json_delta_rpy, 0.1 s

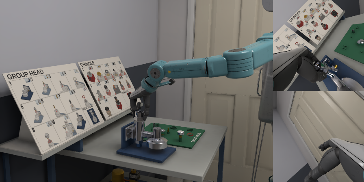R 311 -464 362, 94 33 -1, 32 -89 32, 96, tips 15 -12 123, 21 106 124, 4 106 125. L 452 598 151, 0 0 -100, -100 3 0, 20, tips 16 -22 124, 15 -72 126, 6 -44 65. Base. Camera -304 1555 485, 62 -76 -19, -78 -63 1

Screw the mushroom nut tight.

{"left": {"position": {"x": -0.1, "y": -0.6, "z": -0.1}, "rotation": {"roll": -0.3, "pitch": 0.0, "yaw": -5.1}, "grip": 0.06, "thumb": {"thumb_x": 0.6, "thumb_y": 5.6, "thumb_z": 1.1}, "index": {"index_x": -0.5, "index_y": -5.1, "index_z": 1.8}}}
